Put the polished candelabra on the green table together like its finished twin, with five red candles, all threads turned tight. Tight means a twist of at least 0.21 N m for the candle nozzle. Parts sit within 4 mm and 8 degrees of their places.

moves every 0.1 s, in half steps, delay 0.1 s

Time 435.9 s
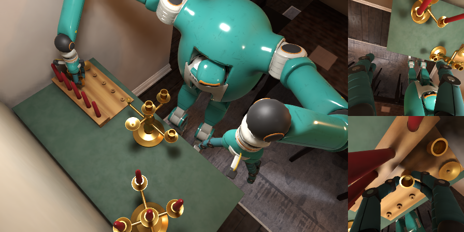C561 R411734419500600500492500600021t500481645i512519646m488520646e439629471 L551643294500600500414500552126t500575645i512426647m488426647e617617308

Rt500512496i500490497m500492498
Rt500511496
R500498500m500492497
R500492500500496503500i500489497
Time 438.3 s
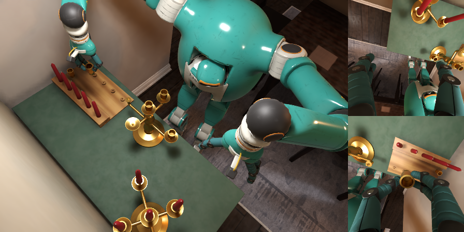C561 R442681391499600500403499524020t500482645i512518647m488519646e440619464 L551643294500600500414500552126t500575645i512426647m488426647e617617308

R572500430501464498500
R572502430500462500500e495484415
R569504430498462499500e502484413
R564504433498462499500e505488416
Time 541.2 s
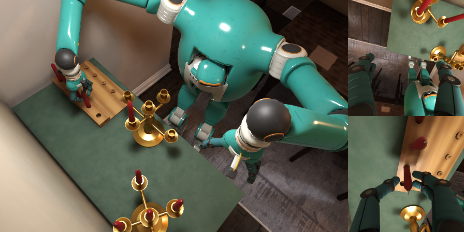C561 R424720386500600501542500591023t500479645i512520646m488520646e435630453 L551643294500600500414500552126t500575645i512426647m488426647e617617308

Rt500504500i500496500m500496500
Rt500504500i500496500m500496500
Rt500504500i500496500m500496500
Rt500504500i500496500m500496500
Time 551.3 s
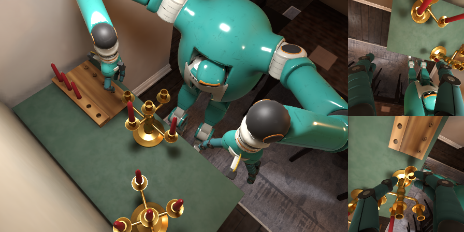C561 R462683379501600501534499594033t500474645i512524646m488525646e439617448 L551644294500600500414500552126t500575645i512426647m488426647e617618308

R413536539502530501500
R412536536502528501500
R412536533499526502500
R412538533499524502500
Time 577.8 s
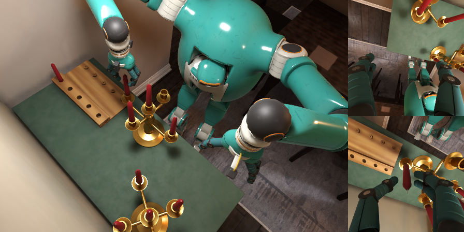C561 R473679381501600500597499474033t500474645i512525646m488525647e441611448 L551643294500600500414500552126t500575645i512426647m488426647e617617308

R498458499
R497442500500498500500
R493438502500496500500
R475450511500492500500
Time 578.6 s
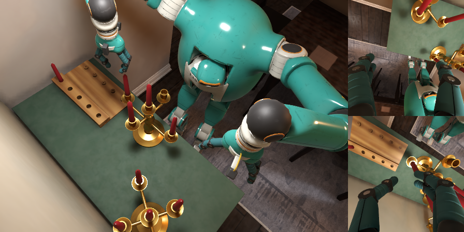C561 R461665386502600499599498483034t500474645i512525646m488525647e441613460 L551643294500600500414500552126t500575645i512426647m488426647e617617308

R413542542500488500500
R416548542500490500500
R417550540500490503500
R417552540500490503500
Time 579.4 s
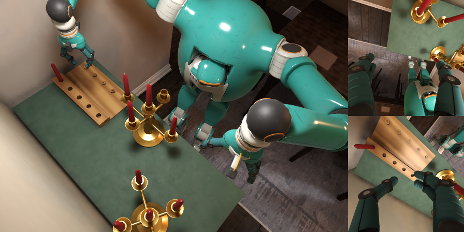C561 R423686404501600500600499499034t500474645i512525646m488525647e443622476 L551643294500600500414500552126t500575645i512426647m488426647e617617308

R415548539499492502500
R414546540499494502500
R413546542500494503500
R413544542500494503500e492502478
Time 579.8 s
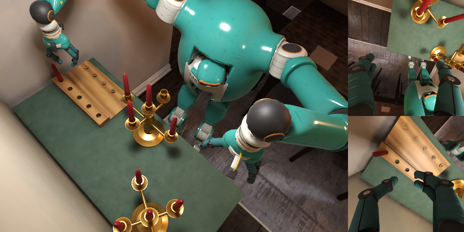C561 R404696413501600500600499504034t500474645i512525646m488525647e442624475 L551643294500600500414500552126t500575645i512426647m488426647e617617308

R415540539499494502500e489502473
R429532529499496502500
R448530524502498501500
R471516512
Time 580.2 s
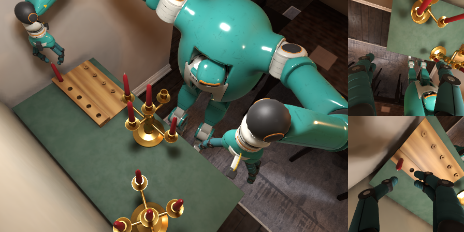C561 R387705420501600500600499508034t500474645i512525646m488525647e439625469 L551643294500600500414500552126t500575645i512426647m488426647e617617308

R491506505
hold
hold
R498518499
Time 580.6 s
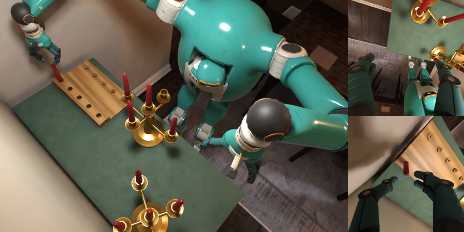C561 R385706421500600500600500508034t500474645i512525646m488525647e439626468 L551643294500600500414500552126t500575645i512426647m488426647e617617308

R497536500
R496546502
R499546502
R500542500
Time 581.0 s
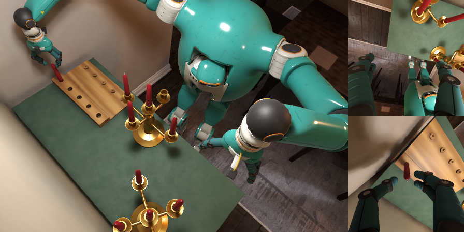C561 R384714421500600500600500508034t500474645i512525646m488525647e438628465 L551643294500600500414500552126t500575645i512426647m488426647e617617308

R500536500
R500522500
hold
hold
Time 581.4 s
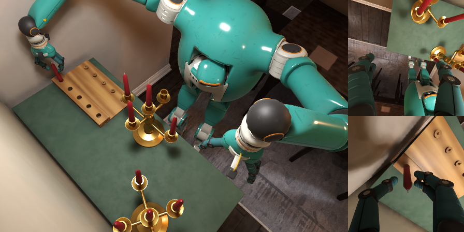C561 R384720421500600500600500508034t500474645i512525646m488525647e437629464 L551643294500600500414500552126t500575645i512426647m488426647e617617308

hold
R500500500t500504500i500496500m500495500
hold
Rt500504500i500496500m500495500
Rt500504500i500496500m500495500
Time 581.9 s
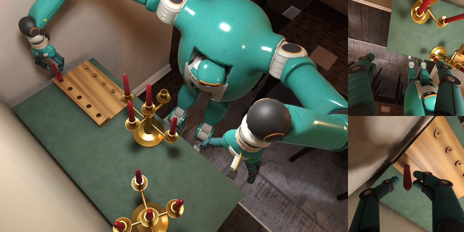C561 R384720421500600500600500508027t500478645i512522646m488521647e437629464 L551643294500600500414500552126t500575645i512426647m488426647e617617308

Rt500504500i500496500m500495500
Rt500504500i500496500m500495500
Rt500504500i500496500m500495500
Rt500504500i500496500m500495500
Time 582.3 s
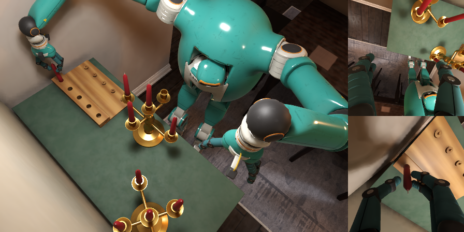C561 R384720421500600500600500508017t500482645i512517646m488516647e437629464 L551643294500600500414500552126t500575645i512426647m488426647e617617308

Rt500504500i500496500m500495500
Rt500504500i500496500m500495500
Rt500504501i500496501m500495500
Rt500501500i500501500m500499499
Rt500504498i500498499m500496498
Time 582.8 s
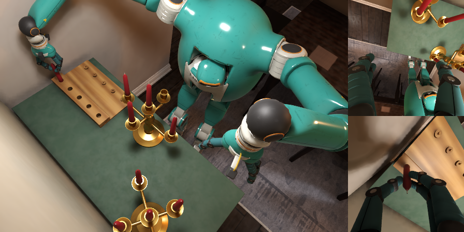C561 R384720421500600500600500508009t500486646i512514647m488511647e437629464 L551643294500600500414500552126t500575645i512426647m488426647e617617308

Rt500508496i500494497m500493497
Rt500510495i500492496m500491496
Ri500492497
R500490500t500510496m500491497
R500470500m500492497
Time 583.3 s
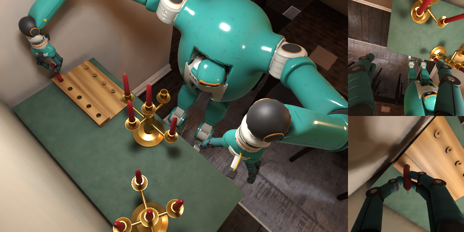C561 R384720421500600500600500508006t500488645i512512646m488510646e437629464 L551643294500600500414500552126t500575645i512426647m488426647e617617308

R500456500
R500454500500498500500
R500466500
R500484500500500500500
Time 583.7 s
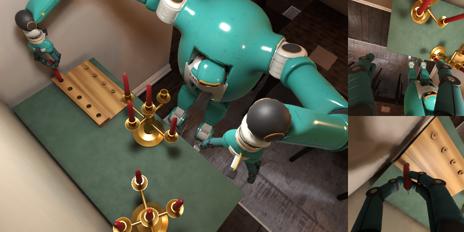C561 R384711421500600500600500509006t500488645i512512646m488510646e439627467 L551643294500600500414500552126t500575645i512426647m488426647e617617308

hold
hold
hold
R521488497500492500500
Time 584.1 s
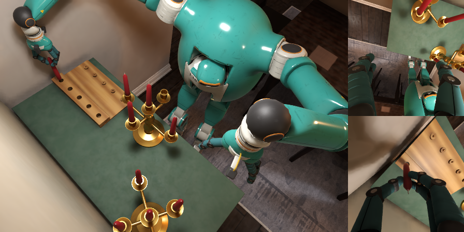C561 R384710421500600500600500509006t500488645i512512646m488510646e439627467 L551643294500600500414500552126t500575645i512426647m488426647e617617308

R545472490500482500500
R567460486500474500500
R584456484501468498500
R592454481501466498500
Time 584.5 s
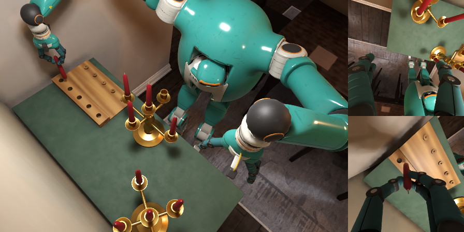C561 R398702419499600500596501527006t500488645i512513646m488510646e442625476 L551643294500600500414500552126t500575645i512426647m488426647e617617308

R593454479500466497500
R593454479500466497500
R593454479501466498500
R593454479501466498500
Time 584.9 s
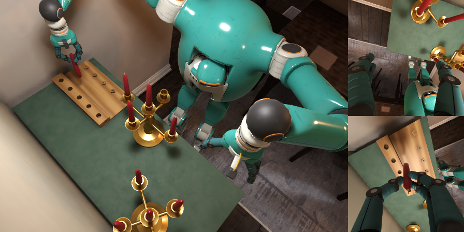C561 R419692414499600501586501551006t500488645i512513646m488510646e446624483 L551643294500600500414500552126t500575645i512426647m488426647e617617308

R593456476500464497500
R591456475500464497500
R591456475501464498500
R593456473501464498500
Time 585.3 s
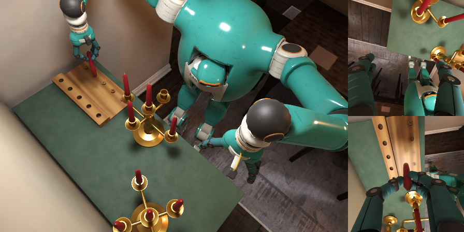C561 R439682409499600501569500572006t500488645i512513646m488510646e446623484 L551643294500600500414500552126t500575645i512426647m488426647e617617308

R591456472500464497500
R591456469500464497500
R589456468501464498500
R591458466501464498500e486470442
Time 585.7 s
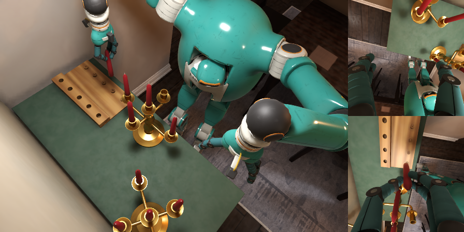C561 R459673403499600501547500588006t500488645i512513646m488510646e444619475 L551643294500600500414500552126t500575645i512426647m488426647e617617308

R589458465501464498500e491460433
R589458462501464498500e496452426
R589462462501464498500
R587462458500464497500
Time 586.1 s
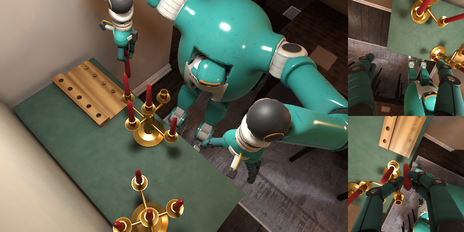C561 R479664395498600501521499598006t500488645i512513646m488510646e443610459 L551643294500600500414500552126t500575645i512426647m488426647e617617308

R587464455500466497500
R587466453500466500500
R586468450500466500500
R583474447501466498500e538460404
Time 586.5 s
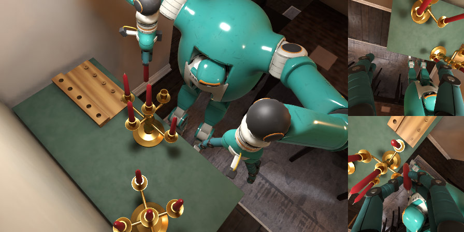C561 R498656385498600501494499600006t500488645i512513646m488510646e447600438 L551643294500600500414500552126t500575645i512426647m488426647e617617308

R578484448501468498500e543466411
R559500458500476500500
R536512473500484500500
R516510487498492499500
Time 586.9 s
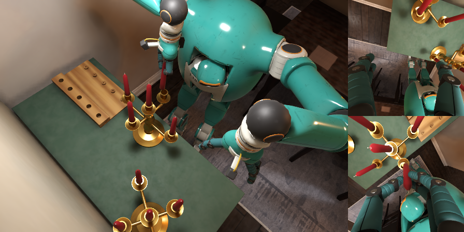C561 R512655376497600502476497597006t500488645i512513646m488510646e455595422 L551643294500600500414500552126t500575645i512426647m488426647e617617308

hold
hold
hold
R500502500
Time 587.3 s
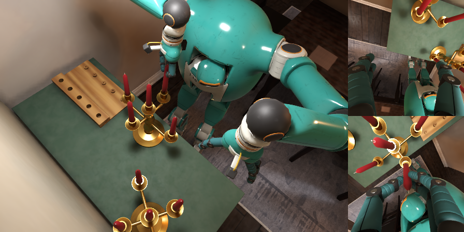C561 R512656375498600501475498597006t500488645i512513646m488510646e455596421 L551643294500600500414500552126t500575645i512426647m488426647e617617308

R498506499
R498510499
R498510499502500501500
R500510500
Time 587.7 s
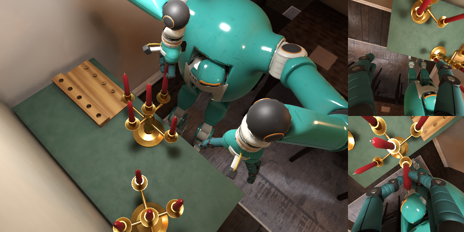C561 R512658375498600502475498597006t500488645i512513646m488510646e454596420 L551643294500600500414500552126t500575645i512426647m488426647e617617308

R500512500
R500512500
R500510500
R500510500
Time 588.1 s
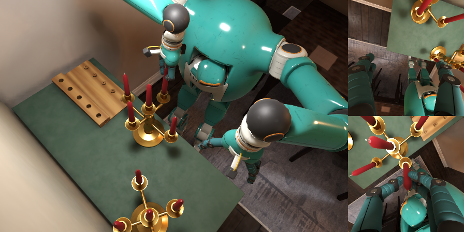C561 R512660375498600502475497597006t500488645i512513646m488510646e454597420 L551643294500600500414500552126t500575645i512426647m488426647e617617308

R500512500
R500512500
R500510500
R500510500
